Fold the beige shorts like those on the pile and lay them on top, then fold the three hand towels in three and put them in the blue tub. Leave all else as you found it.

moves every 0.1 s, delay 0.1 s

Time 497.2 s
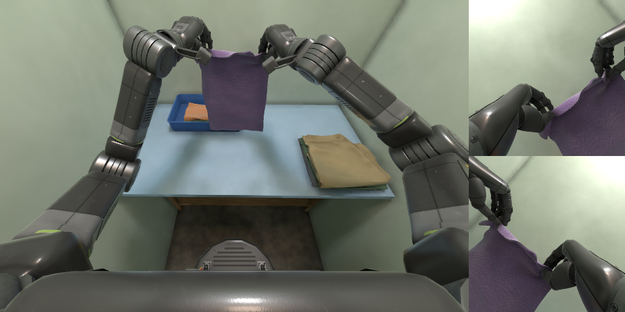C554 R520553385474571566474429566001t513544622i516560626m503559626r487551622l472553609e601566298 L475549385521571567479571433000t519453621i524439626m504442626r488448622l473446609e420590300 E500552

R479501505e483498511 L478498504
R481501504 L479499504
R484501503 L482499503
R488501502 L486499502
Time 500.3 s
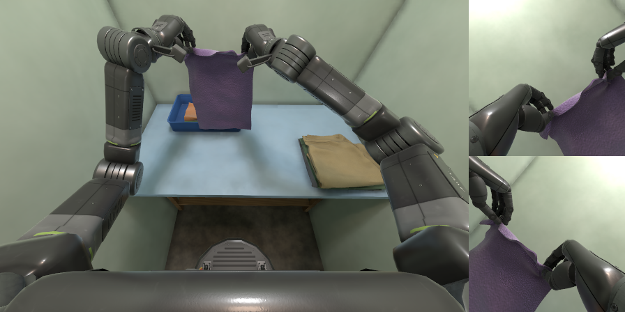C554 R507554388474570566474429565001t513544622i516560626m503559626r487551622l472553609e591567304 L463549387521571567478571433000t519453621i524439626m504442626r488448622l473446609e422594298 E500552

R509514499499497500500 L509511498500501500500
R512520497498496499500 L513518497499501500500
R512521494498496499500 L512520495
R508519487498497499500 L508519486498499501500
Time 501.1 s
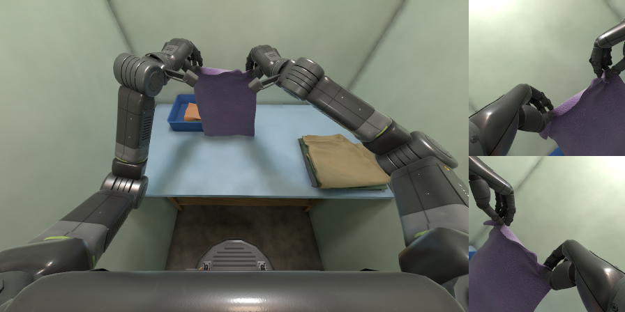C554 R511565379472574561469432567001t513544622i516560626m503559626r487551622l472553609e598572298 L467560378520573565479568430000t519453621i524439626m504442626r488448622l473446609e423602292 E500552

R500509476496500498500e508499495 L500511473496499501500
R500514478496500498500e507502495 L500516476496499501500
R499519479496500498500 L500521478496499501500
R499522480496500498500 L500523479495499501500
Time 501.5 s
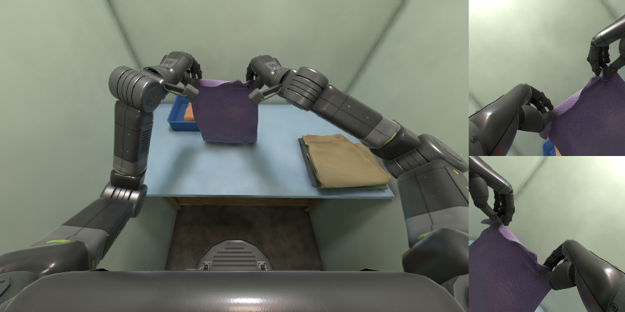C554 R511569370474577558467437570001t513544622i516560626m503559626r487551622l472553609e601572296 L468565368517577562479564426000t519454621i524439626m504442626r488448622l473446609e422606288 E500552

R500521481496500498500 L499523479495499502500
R500523481496500498500 L500523479495499502500
R500522480496500498500 L500523479496500501500
R500522480496500498500 L500522479496500501500
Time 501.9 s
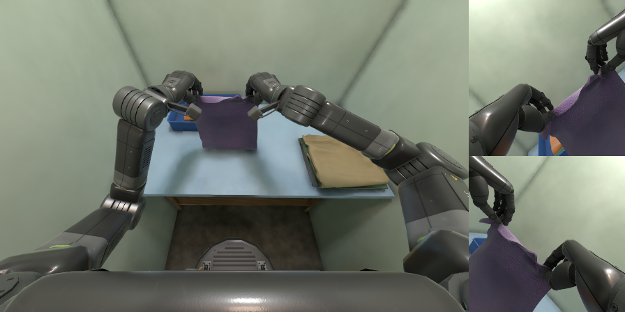C554 R511578363476581553466441573001t514543622i516560626m503559626r487551622l472553609e603575293 L468575360515581557479559422000t519454621i524439626m504442626r488448622l473446609e420612282 E500552

R500521480496500498500 L499522479496500501500
R500522480496500498500 L499523479496499501500
R500522480496500498500e503506493 L499523479495499501500
R499522480496500498500e503506494 L500522480495499501500
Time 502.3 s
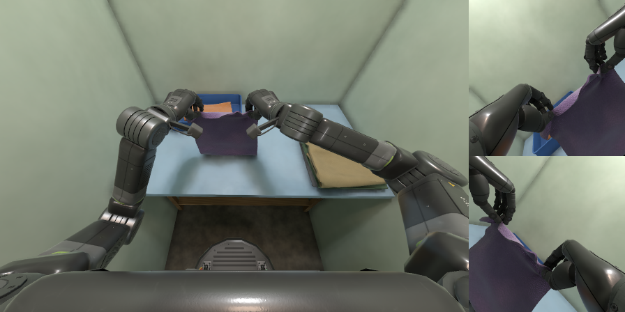C554 R512588355477584549464446576001t514543622i516560626m503559625r487551622l472553609e605579291 L468585352514584553479555419000t519454622i524439626m504442626r488448622l473446609e419617274 E500552

R500522480496500498500 L500522480496500502500r500501500
R500523480496500498500 L500523480496500502500
R500522481496500498500 L499523480496500501500
R500523481495501498500 L499523480495499501500
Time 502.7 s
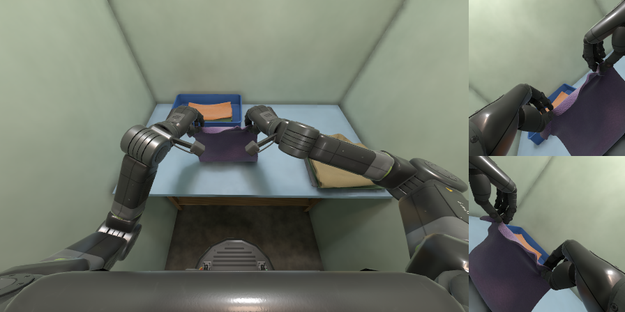C554 R511597347479587544463451579001t514543622i516560626m503559625r487551622l472553609e606583288 L468594344512587548478549416000t519454622i524439626m504442626r488448622l473446609e417621266 E500552

R499522481495501498500 L499523480495499501500
R499522481496500498500 L500523480495499501500
R500523482496500498500 L500524481495500501500
R500523482496500497500e501506494 L500523481496500501500
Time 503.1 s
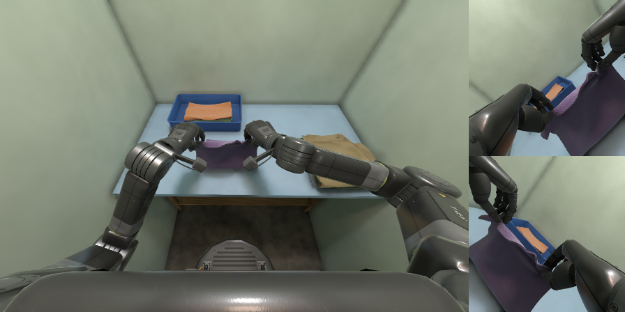C554 R511606340482590539462457582001t514543622i516560626m503559625r487551622l472553609e606587285 L468604336511590542479543412000t519454622i524439626m504442626r488448622l473446609e416625256 E500552

R500523482495500497500 L500524481496499502500
R500523482495500498500 L499524481495499502500
R500524483495500498500 L499525482495499501500
R500524484496500498500 L499525483495500501500
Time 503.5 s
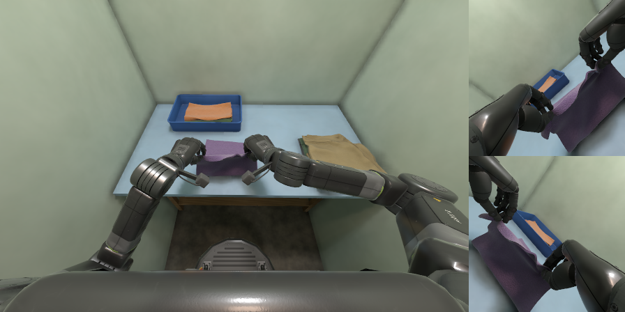C554 R511616333484593533461463584001t514543622i516559626m503559625r487551622l472553609e606590283 L468614329508593537479538410000t519454622i524439626m504442626r488448622l473446609e415627247 E500552

R500524485496500498500 L500525483495500501500
R500524485496500498500 L500525484495500501500
R500524486496500498500 L500526485495500501500
R500522488496500498500 L499524487496500501500
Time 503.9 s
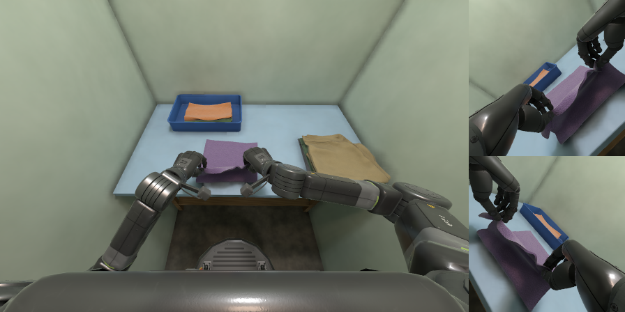C554 R511626327487595528460469586001t514543622i516559626m503558625r487551622l472553609e606595279 L468624322507595531478532408000t519454622i524439626m504442626r488448622l473446609e414628237 E500552

R500520490496500498500e498505497 L499521488497500501500
R500516493497500498500e499503499 L499516491497500501500
R500511495 L499512494
R500506498 L499506498
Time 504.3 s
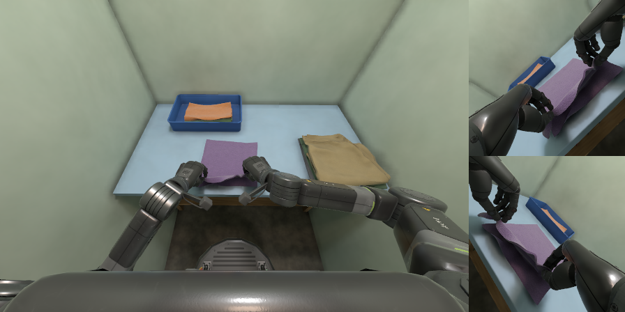C554 R511633322489596524459474587001t514543622i516559626m503558625r487551622l472553609e605597278 L468632318506596526478527406000t519454622i524439626m504442626r488448622l473446609e413627230 E500552

hold
hold
hold
R500503494498501499500t504520491i504482494m501492497 L500504497498500500500t499482492i496517494m501509497
R500507487497501499500t504517493i504484495m501493498 L500509494497499501500t499486494i496515495m501508497
